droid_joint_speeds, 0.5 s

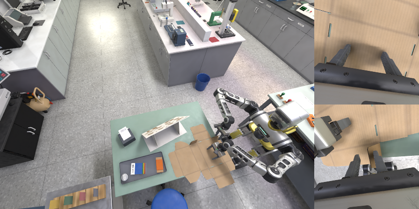R joints 101 47 -91 122 -91 74 80, 410 -100 75, 27 25 -93, -2 -96 -27, 35. L joints 104 12 -108 88 -98 70 78, 522 2 18, 39 -1 -92, -2 -100 0, 80. Torso joints 238. Base. Camera 1051 132 1241, -17 -53 -83, -95 32 -1

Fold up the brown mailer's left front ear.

[0.09, -0.50, -0.15, -0.51, -0.15, 0.19, -0.08, 0.34, 0.18, 0.37, 0.09, 0.41, 0.14, 0.11, -0.02, 0.41, -0.001, 0.000, 0.000, 0.000]
